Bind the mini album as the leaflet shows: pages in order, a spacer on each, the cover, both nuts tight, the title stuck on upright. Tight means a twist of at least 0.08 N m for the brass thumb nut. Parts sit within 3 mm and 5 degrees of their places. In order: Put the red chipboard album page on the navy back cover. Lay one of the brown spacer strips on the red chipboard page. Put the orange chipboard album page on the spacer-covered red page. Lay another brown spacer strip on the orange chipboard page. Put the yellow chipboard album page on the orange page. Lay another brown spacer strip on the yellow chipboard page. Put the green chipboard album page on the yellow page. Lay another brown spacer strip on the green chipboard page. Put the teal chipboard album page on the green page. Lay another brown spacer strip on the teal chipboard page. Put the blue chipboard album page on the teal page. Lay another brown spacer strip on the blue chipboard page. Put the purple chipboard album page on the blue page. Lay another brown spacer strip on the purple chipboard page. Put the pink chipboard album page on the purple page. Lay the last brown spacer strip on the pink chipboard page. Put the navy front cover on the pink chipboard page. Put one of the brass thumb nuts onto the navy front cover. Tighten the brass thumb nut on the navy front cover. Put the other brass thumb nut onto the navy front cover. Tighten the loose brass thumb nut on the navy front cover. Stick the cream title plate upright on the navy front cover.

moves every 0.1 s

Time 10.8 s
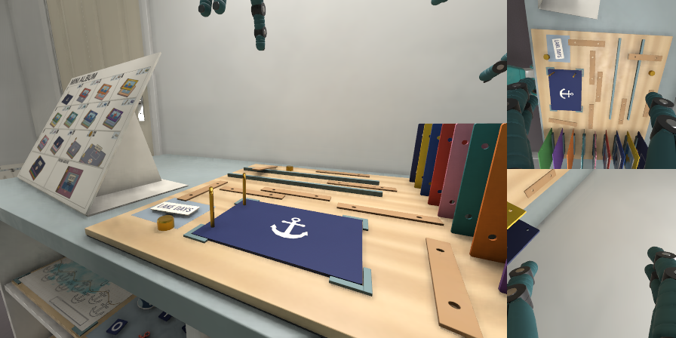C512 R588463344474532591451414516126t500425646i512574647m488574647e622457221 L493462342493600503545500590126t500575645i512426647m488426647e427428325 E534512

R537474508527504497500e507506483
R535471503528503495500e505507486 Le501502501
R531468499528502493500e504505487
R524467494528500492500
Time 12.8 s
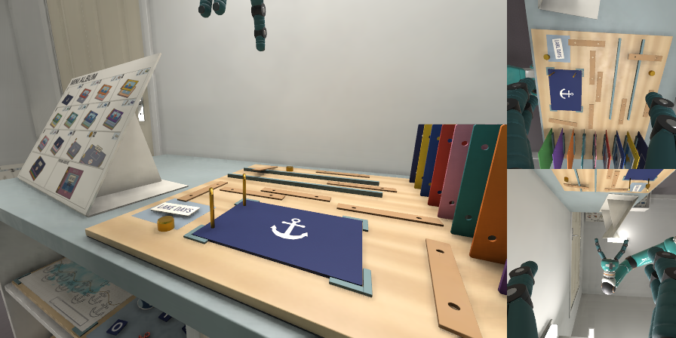C512 R597456314417529547454510412126t500425646i512574647m488574647e623452217 L493462342493600503545500590126t500575645i512426647m488426647e427427325 E534512

R518521487490498483500
R518518487489499484500
R519516487490499486500e497493502
R518513489490500487500e498498504
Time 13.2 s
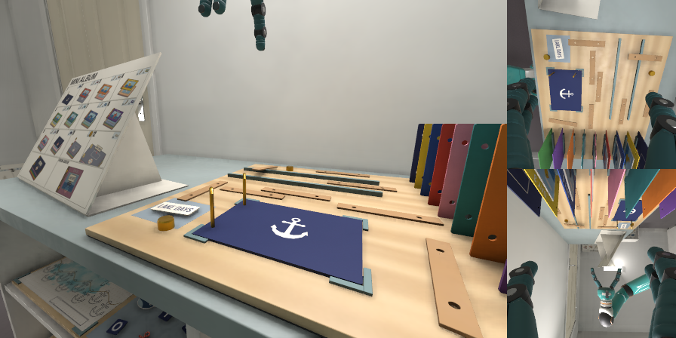C512 R606465308426554539457506410126t500425646i512574647m488574647e622449218 L493462342493600503545500590126t500575645i512426647m488426647e427427325 E534512

R517511490491501489500e498496502
R515509490492501491500e498494501
R514507491493501492500e498497500
R511505493494501494500
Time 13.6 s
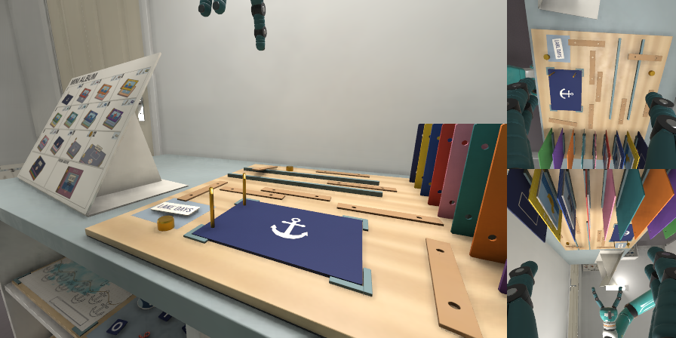C512 R612469304434567534456502410126t500425646i512574647m488574647e621447218 L493462342493600503545500590126t500575645i512426647m488426647e427427325 E534512

R508504494496500496500
R505502496497500497500
R503501498
hold
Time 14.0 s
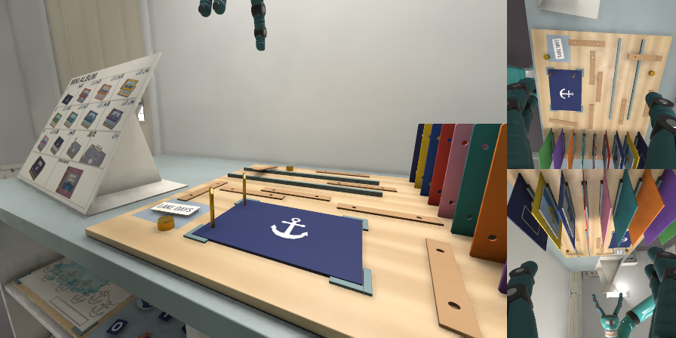C512 R614470302436571531456500410126t500425646i512574647m488574647e621446219 L493462342493600503545500590126t500575645i512426647m488426647e427427325 E534512

hold
R500500500 E499500
E486508
E461524
E434540
E422547
